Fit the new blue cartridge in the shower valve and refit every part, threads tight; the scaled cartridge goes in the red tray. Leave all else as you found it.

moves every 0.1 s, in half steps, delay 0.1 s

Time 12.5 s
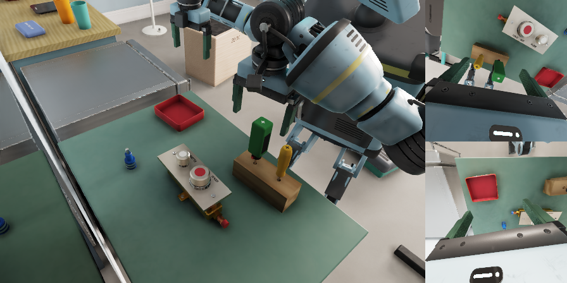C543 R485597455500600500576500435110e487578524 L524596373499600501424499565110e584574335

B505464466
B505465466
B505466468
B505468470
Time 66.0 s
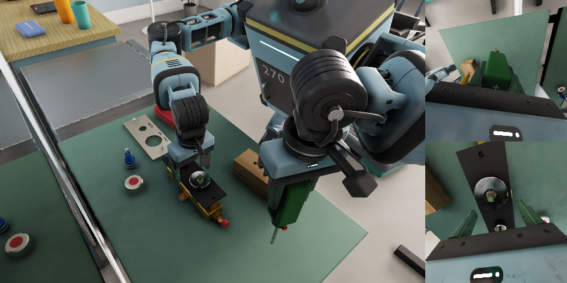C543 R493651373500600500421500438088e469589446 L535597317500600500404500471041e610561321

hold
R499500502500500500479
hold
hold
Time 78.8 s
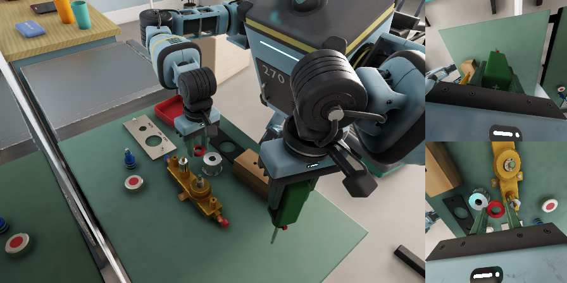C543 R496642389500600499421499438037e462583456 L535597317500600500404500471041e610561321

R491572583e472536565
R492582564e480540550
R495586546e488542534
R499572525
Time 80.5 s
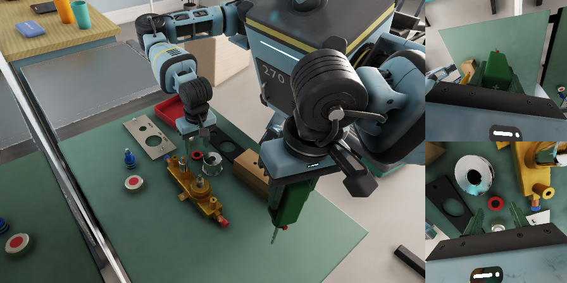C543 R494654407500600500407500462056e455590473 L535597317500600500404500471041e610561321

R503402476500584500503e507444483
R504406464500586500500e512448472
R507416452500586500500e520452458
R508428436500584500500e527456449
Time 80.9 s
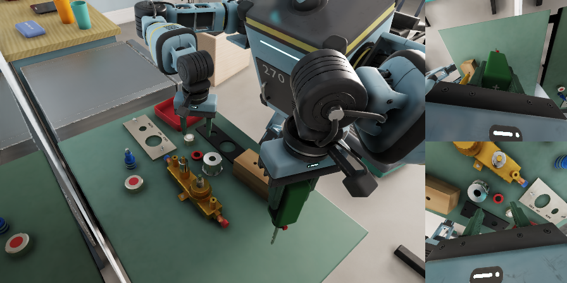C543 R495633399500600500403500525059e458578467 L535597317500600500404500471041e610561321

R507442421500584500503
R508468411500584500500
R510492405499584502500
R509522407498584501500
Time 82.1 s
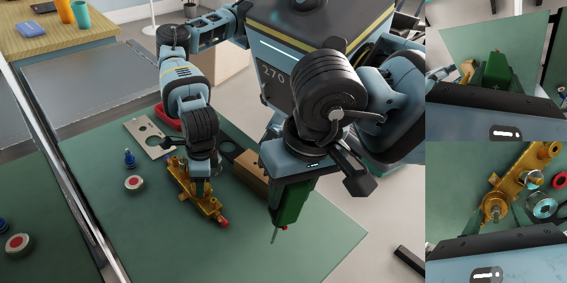C543 R498654366500600500496500600059e476588439 L535597317500600500404500471041e610561321

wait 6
R502500501
hold
hold
R502500501500488500500
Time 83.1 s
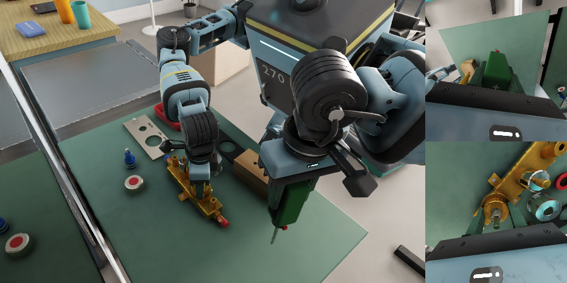C543 R498655366500600500496500600050e476589439 L535597317500600500404500471041e610561321

R502500501500470500500
R501500502500436500500
R501500502500404500500
R501500502500390500500
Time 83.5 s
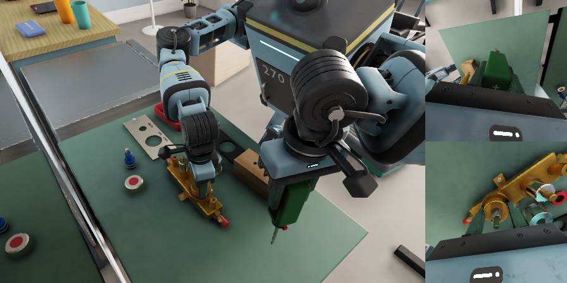C543 R498655366500600500462500592050e476589439 L535597317500600500404500471041e610561321

R501500502500386500500
R501500502500386500500
R501500502502386499500
R501500502502386499500
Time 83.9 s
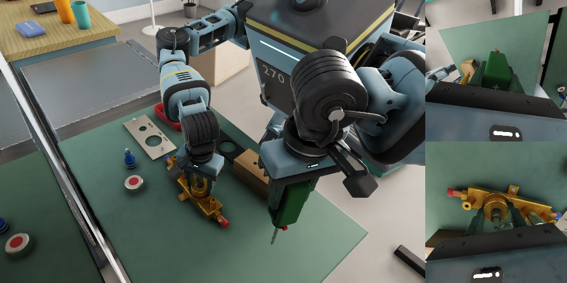C543 R499655365500600499405500532050e476589439 L535597317500600500404500471041e610561321

R501500502502386501500
R501500504502386501500
R501500504502386501500
R501500504504388501500
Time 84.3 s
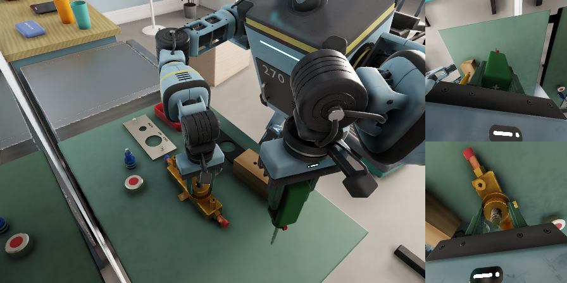C543 R499655365500600499414500449050e476590439 L535597317500600500404500471041e610561321

R499500504504388501500
R499500502504386501500
R499500502504386501500
R499500502503386503500
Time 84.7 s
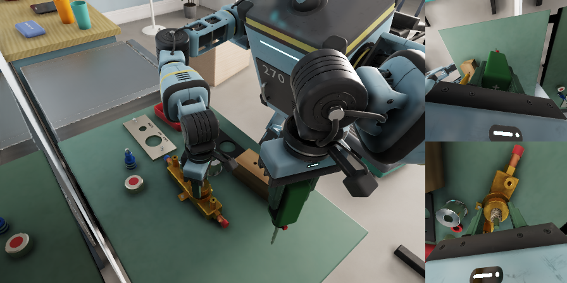C543 R499655366501600499492499400050e476591439 L535597317500600500404500471041e610561321

R499500502503386503500
R499500502503388503500
R499500502501388502500
R499500502501386502500
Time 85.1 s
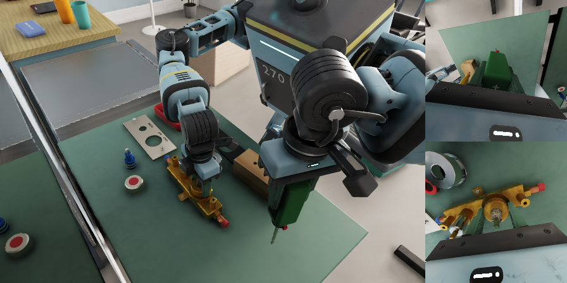C543 R499655366501600499562499422050e476591440 L535597317500600500404500471041e610561321

R500500500501386502500
R500500500501386502500
R500500500501394502500
R500502500501434502500
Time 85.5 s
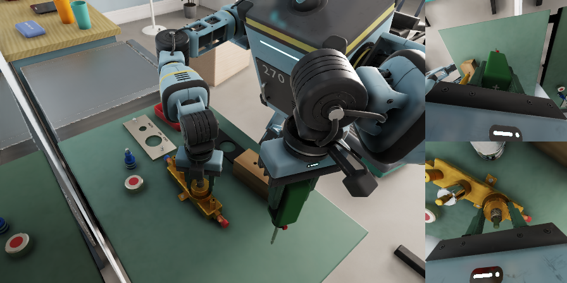C543 R499655366501600500600499495050e476591439 L535597317500600500404500471041e610561321

R500502500501478502510
hold
R500500500
R500498500499500502500
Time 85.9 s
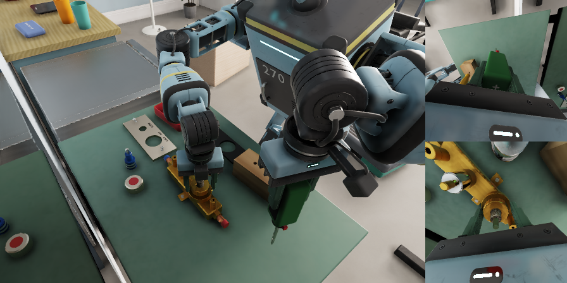C543 R499655366501600500599499515060e476591439 L535597317500600500404500471041e610561321

hold
hold
hold
hold
R500500500500550500500e500492500
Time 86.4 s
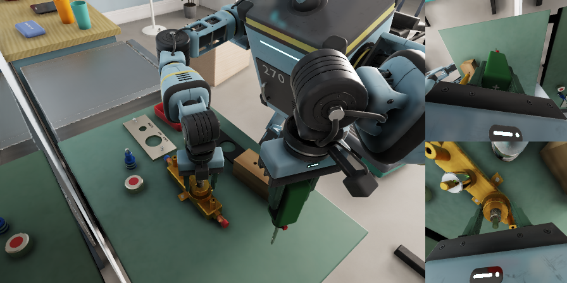C543 R499655366500600500599500515060e476591439 L535597317500600500404500471041e610561321

R499500502500598500500
R500500500500616500500
R500500500499618502500
R500500500499618502500
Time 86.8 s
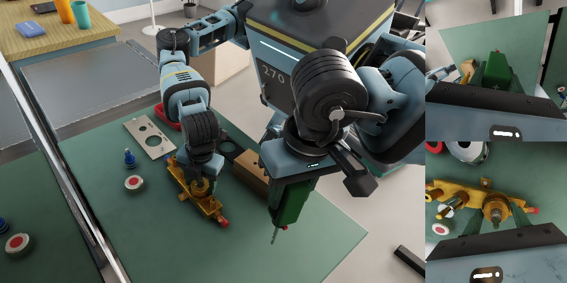C543 R499655366500600500585500448060e476590439 L535597317500600500404500471041e610561321

R500500500498618499500
R500500500498618499500
R499500502500616500500
R500498500499616502500
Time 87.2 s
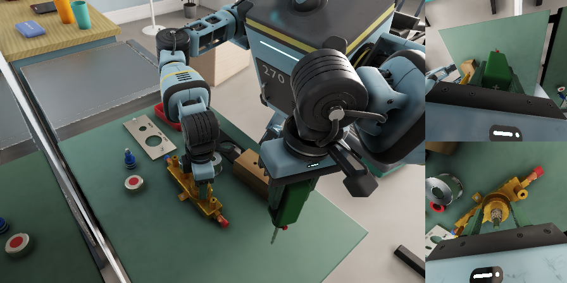C543 R499655366500600500513500401060e476590439 L535597317500600500404500471041e610561321

R500500500499618502500
R500500500498618501500
R500500500498618499500e500492500
R500500500498618499500
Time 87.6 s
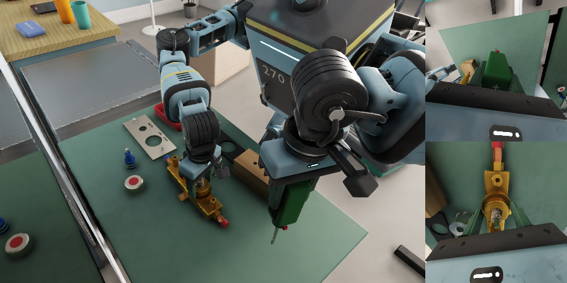C543 R499655366500600500423500436060e476589439 L535597317500600500404500471041e610561321

R500500500500618500500
R501500502500616500500
R500498500499616502500
R500500500499618502500
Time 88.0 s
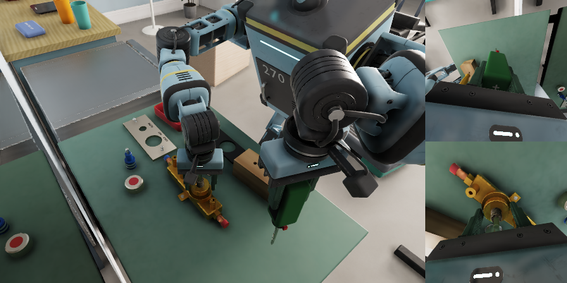C543 R499655366500600500400500508060e476589439 L535597317500600500404500471041e610561321

R500500500498618499500
R500500500498618499500
R500500500500618500500
R502500501500618500500
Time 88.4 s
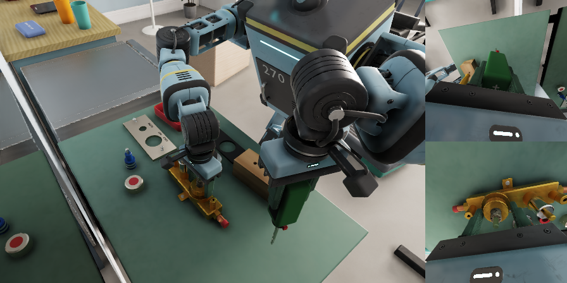C543 R499655366500600500444500583060e476589439 L535597317500600500404500471041e610561321

R502500501499618502500
R499500502499616502500e500490500
R500500500498608499480
R498500499498568499500
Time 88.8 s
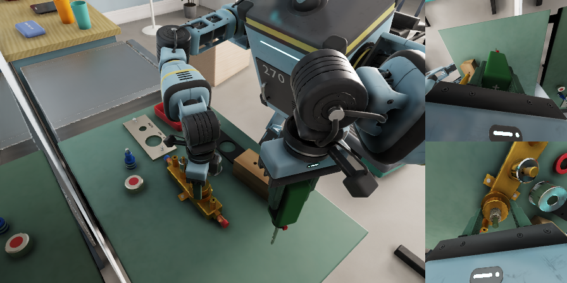C543 R499655366500600500527500596060e476588439 L535597317500600500404500471041e610561321

R500498500500524500500
R499498502
hold
R499498502502500501500
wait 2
R499498502502450501500
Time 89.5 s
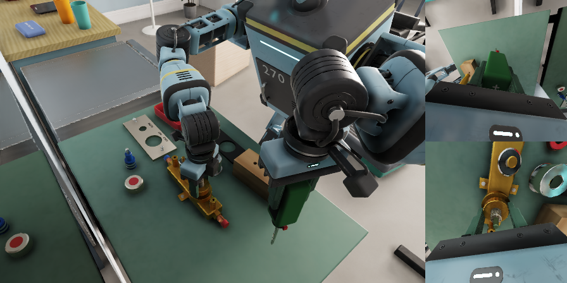C543 R499655366500600499546501589050e476588439 L535597317500600500404500471041e610561321

R499498502502402501500
R499498502502384501500
R499498502502382501500
R499498502502382501500
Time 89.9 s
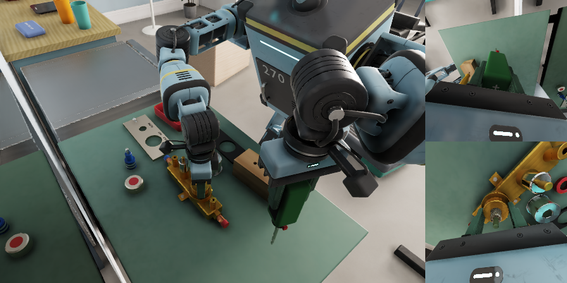C543 R499655366501600499468501595050e476589439 L535597317500600500404500471041e610561321

R499498502504382501500
R499498502504382501500
R499498502503382503500
R499498502503382503500
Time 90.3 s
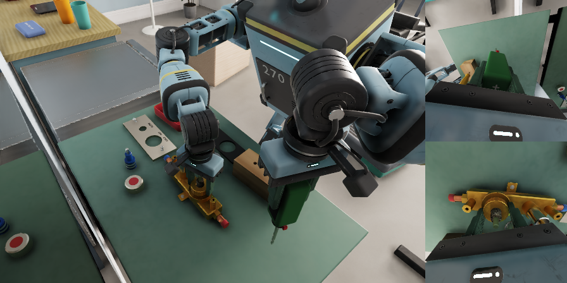C543 R499655366501600499406501535050e476589439 L535597317500600500404500471041e610561321

R499498502501382502500
R500498500501382502500
R500498500501382502500
R500498500501382502500
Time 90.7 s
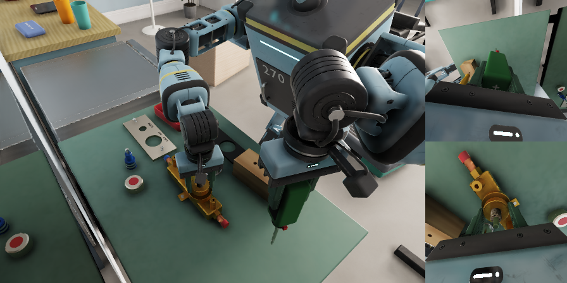C543 R499655366501600500414501449050e476590439 L535597317500600500404500471041e610561321

R502498501501382502500
R502498501501382502500
R501498502499382502500
R501498502499382502500
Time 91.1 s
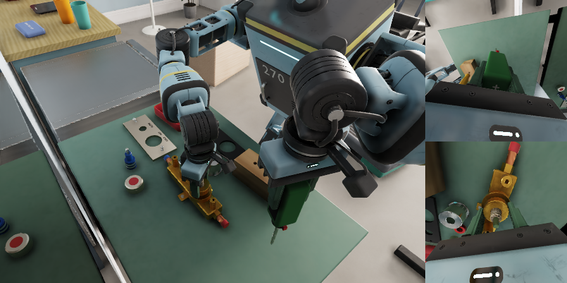C543 R498655366501600500486500401050e476590439 L535597317500600500404500471041e610561321

R501498502499382502500
R501498502499382502500
R501498502500382500500
R501498502500382500500
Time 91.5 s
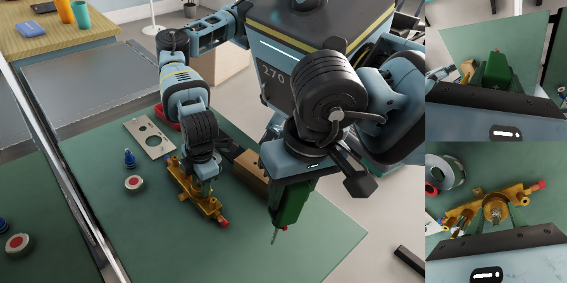C543 R498655366501600500559500420050e476590439 L535597317500600500404500471041e610561321

R501498502500382500500
R501498502500382500500
R501498502500390500500
R501498502502432501500
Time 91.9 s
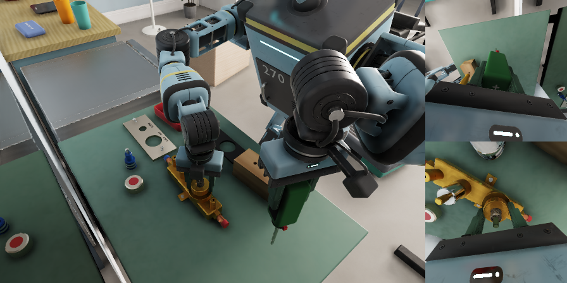C543 R499654365500600500600500505050e476591439 L535597317500600500404500471041e610561321

R501498502500476500510
hold
R499500502
R500500500502500501500
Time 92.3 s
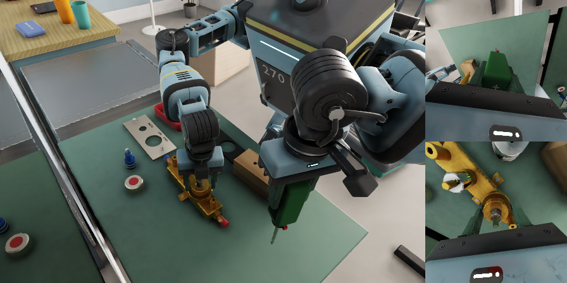C543 R499654366500600499599500515060e476591439 L535597317500600500404500471041e610561321

R500500500
hold
hold
hold
R500500500500550500500e500492500
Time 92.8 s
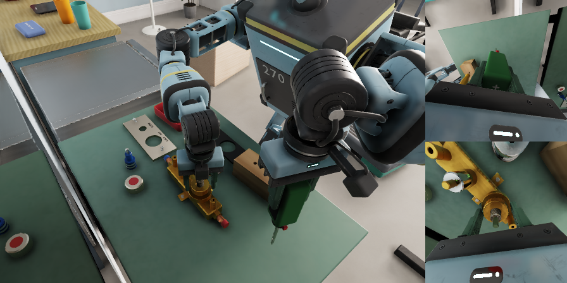C543 R499654366500600500599500515060e476591439 L535597317500600500404500471041e610561321

R500500500500600500500
R500500500498616501500
R500500500498616501500
R500500500500618500500
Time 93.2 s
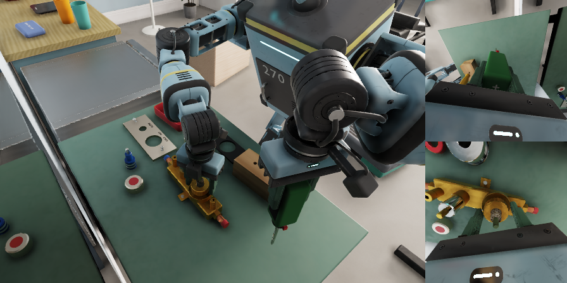C543 R499654366500600500579500439060e476590439 L535597317500600500404500471041e610561321

R500500500500618500500
R500500500500618500500
R499500502498618501500
R500500500498616501500
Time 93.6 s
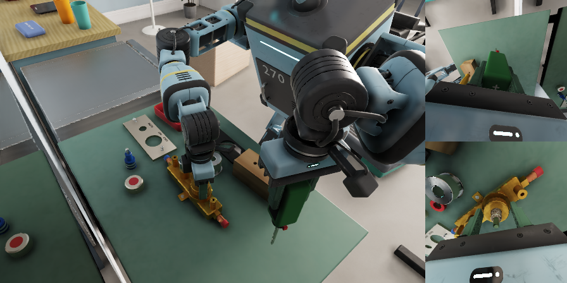C543 R499654366500600500502500400060e476590439 L535597317500600500404500471041e610561321

R500498500500616500500
R500498500500618500500
R500500500498618499500
R500500500498618501500e500492500
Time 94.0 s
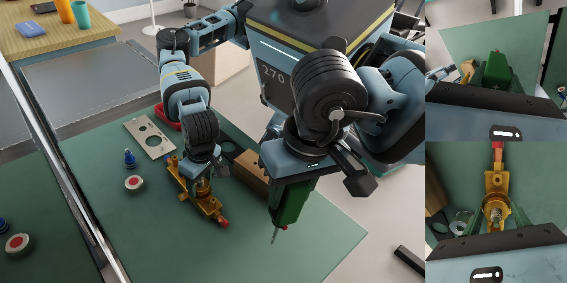C543 R499654366500600500432500427060e476590439 L535597317500600500404500471041e610561321

R500500500499618502500
R500500500500616500500
R501502502498616499500
R499500502498618499500
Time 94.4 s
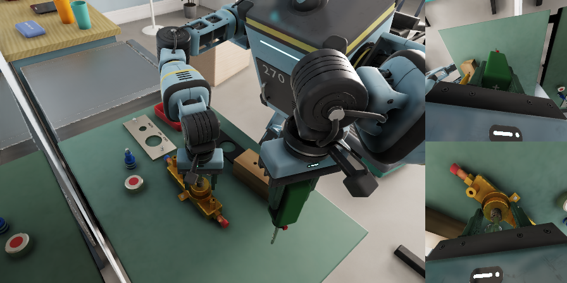C543 R499654366500600500400500507060e476589439 L535597317500600500404500471041e610561321

R500498500500618500500
R500498500500618500500
R502500501499618502500
R500500500499618502500e503492497
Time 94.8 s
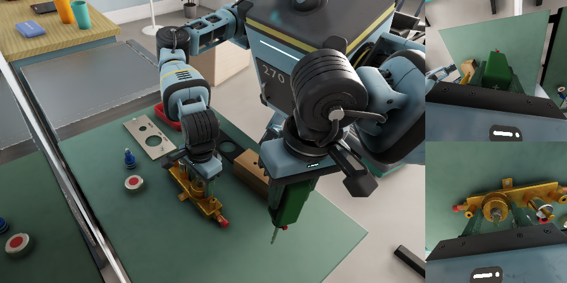C543 R499654366500600500452500588060e476589439 L535597317500600500404500471041e610561321

R500500500500616500500
R500500500498616499500
R500500500498610499480
R500500500500570500500
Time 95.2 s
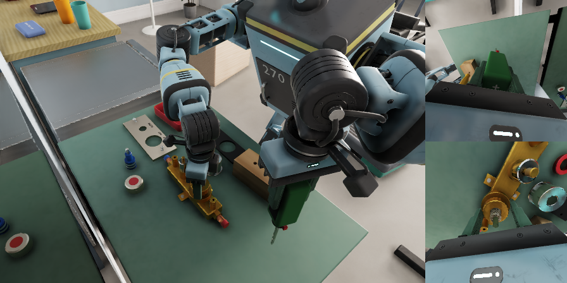C543 R499654366500600500527500596060e476588439 L535597317500600500404500471041e610561321

hold
hold
hold
hold
R499500502502450501500
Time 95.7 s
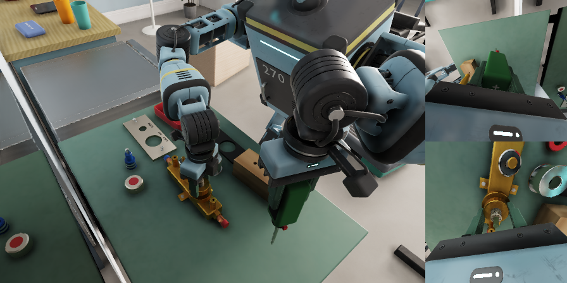C543 R499654366500600500546500589050e476588439 L535597317500600500404500471041e610561321

R499500502502402501500
R499500502502384501500
R499500502502382501500
R499500502502382501500
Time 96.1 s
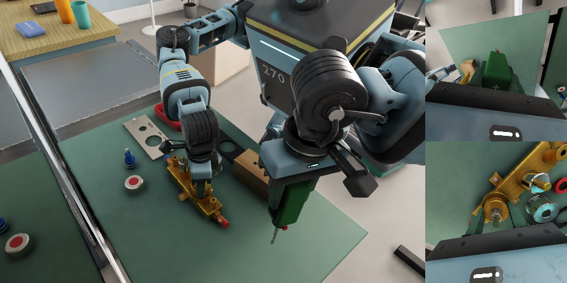C543 R499654366500600499478501598050e476588439 L535597317500600500404500471041e610561321

R499500502502384501500
R499500502502384501500
R499500502502382501500
R499500502502382501500
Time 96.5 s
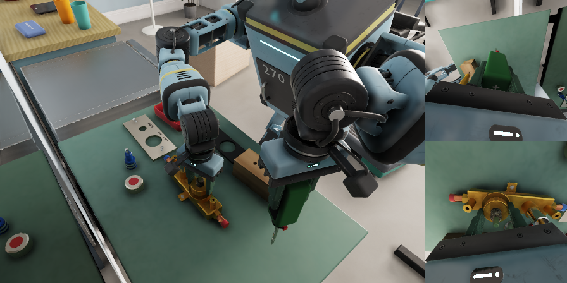C543 R499654366501600499411501545050e476589439 L535597317500600500404500471041e610561321

R499500502501382502500
R499500502501382502500
R499500502501382502500
R499500502501382502500
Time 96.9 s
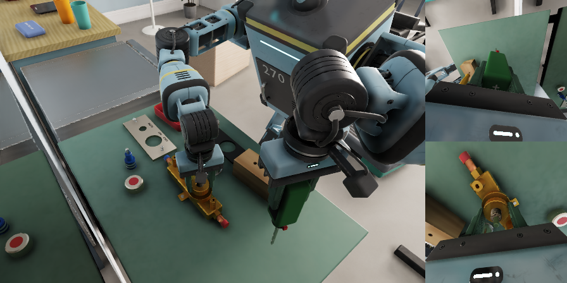C543 R499654366501600499414501449050e476590439 L535597317500600500404500471041e610561321

R499500502501382502500
R499500502501382502500
R499500502501382502500
R499500502501382502500
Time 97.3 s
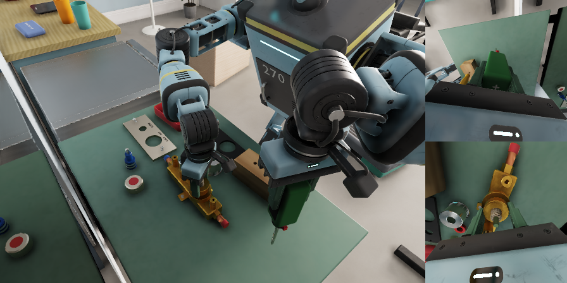C543 R499654366501600500486500401050e476590439 L535597317500600500404500471041e610561321

R499500502501382502500
R499500502501382502500
R499500502499382502500
R499500502499382502500
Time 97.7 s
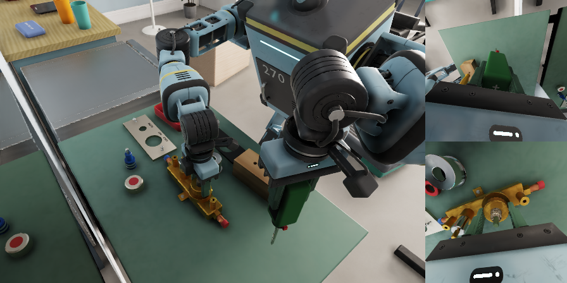C543 R499654366501600500560499420050e476590439 L535597317500600500404500471041e610561321

R499500502499384502500
R499500502499384502500
R499500502500390500500
R499500502500430500500
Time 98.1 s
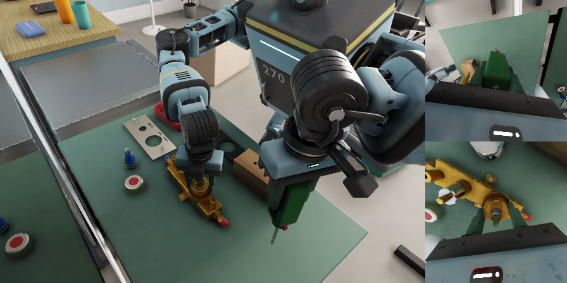C543 R499654366501600500600499495050e476590439 L535597317500600500404500471041e610561321

R499500502499476502510
hold
R501500502500500500500
hold
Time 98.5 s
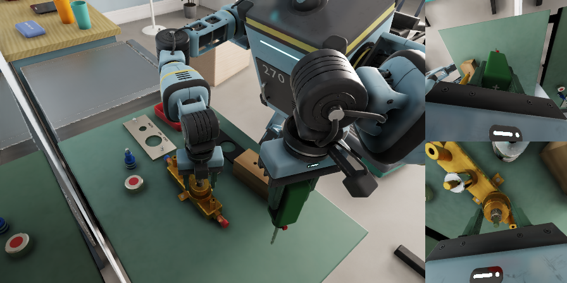C543 R499654366500600500599500515060e476591439 L535597317500600500404500471041e610561321

R501500498
hold
hold
hold
R500500500499550502500
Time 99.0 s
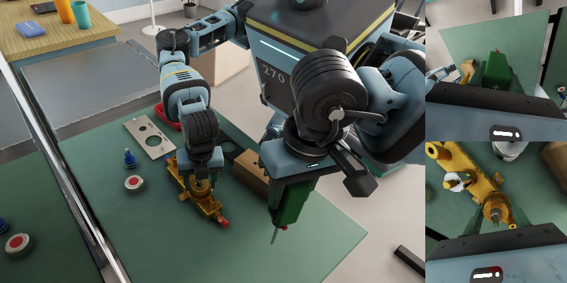C543 R499654366500600500599500515060e476591439 L535597317500600500404500471041e610561321

R500500500499600502500e500492500
R500498500500616500500
R500498500498616499500
R500500500498618501500
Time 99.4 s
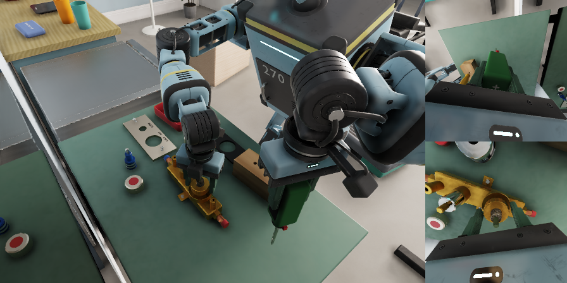C543 R499654366500600500585500448060e476590439 L535597317500600500404500471041e610561321

R499500502500618500500
R500500500500618500500
R500500500498618501500
R500500500498616501500
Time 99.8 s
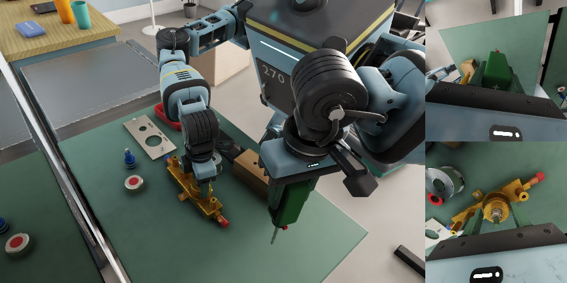C543 R499654366500600500513500401060e476590439 L535597317500600500404500471041e610561321

R500500500498618499500
R500500500500618500500e502492499
R500500500500618500500
R500498500498618501500
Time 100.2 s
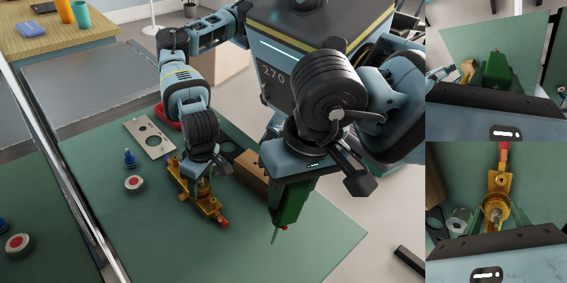C543 R499654366500600500440500420060e476589439 L535597317500600500404500471041e610561321

R501500502498616499500
R499500502500616500500
R500500500500618500500
R502500501500618500500
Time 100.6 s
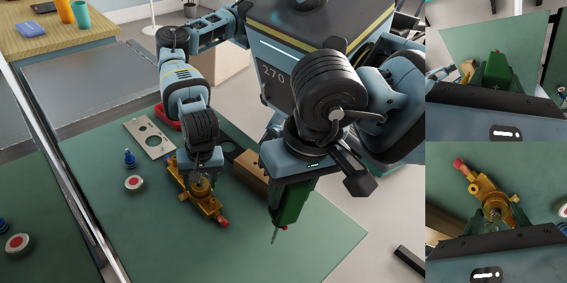C543 R498654366500600500400500507060e476589439 L535597317500600500404500471041e610561321

R500500500499618502500
R500500500499618502500
R500500500498618499500
R500500500498616499500
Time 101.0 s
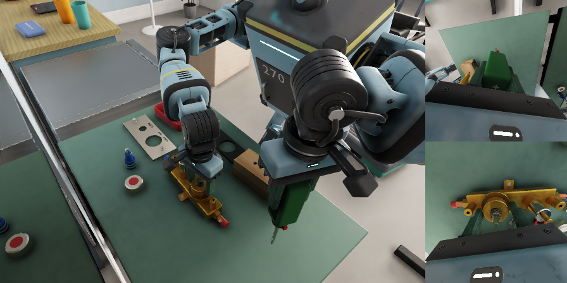C543 R499654366500600500434500576060e476589439 L535597317500600500404500471041e610561321

R500500500500616500500e503490497
R500500500500618500500
R500498500499610502481
R499500502500568500500
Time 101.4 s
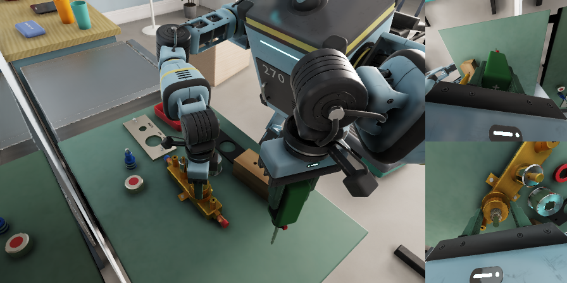C543 R499654366500600500527500596057e476587439 L535597317500600500404500471041e610561321

R501498502500524500500
hold
hold
hold
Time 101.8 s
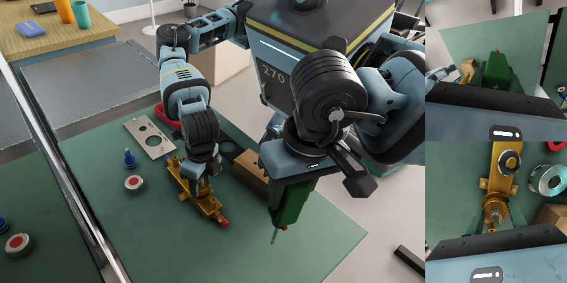C543 R499654366500600500546500589050e476587439 L535597317500600500404500471041e610561321

R499498502500450500500
R499498502500400500500
R501498502502382501500
R501498502502380501500
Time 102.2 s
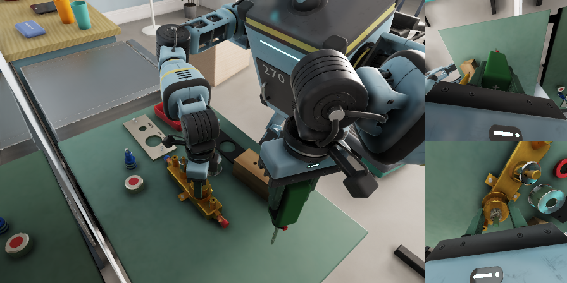C543 R499654366500600500501500600050e476587439 L535597317500600500404500471041e610561321

R501498502502380501500
R501498502502380501500
R501498502502380501500
R501498502502380501500
